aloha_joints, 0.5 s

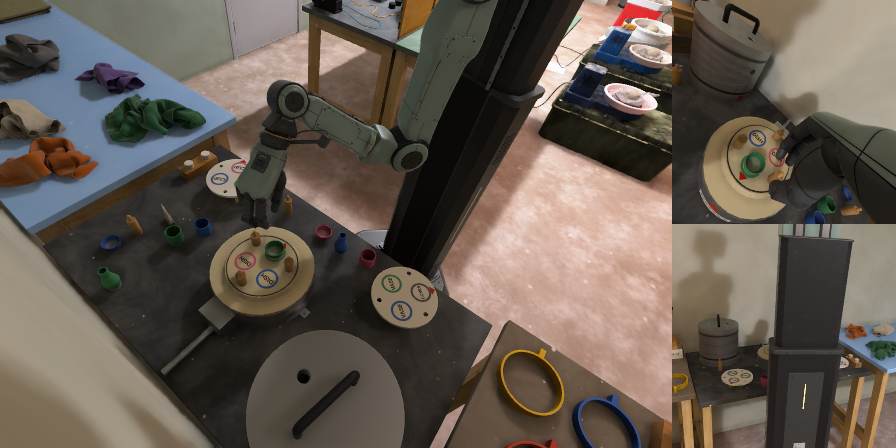R joints 21 -1 126 27 -97 -38, 492 -46 189, 1 0 -100, 89 46 1, 33, tips 19 30 149, 30 82 150, 8 83 150, -14 49 79. Torso joints 668. Base. Camera 702 452 816, -41 -48 -78, -82 57 8
[0.364, -0.021, 2.198, 0.468, -1.690, -0.672, 0.29, 0.019, 0.030, 0.149, 0.030, 0.082, 0.150, 0.008, 0.083, 0.150, -0.014, 0.049, 0.079, 0.668, 0.000, 0.000, 0.000]

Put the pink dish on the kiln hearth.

[0.391, -0.043, 2.176, 0.514, -1.701, -0.763, 0.29, 0.019, 0.029, 0.149, 0.030, 0.083, 0.150, 0.008, 0.083, 0.150, -0.013, 0.048, 0.079, 0.668, 0.000, 0.000, 0.000]
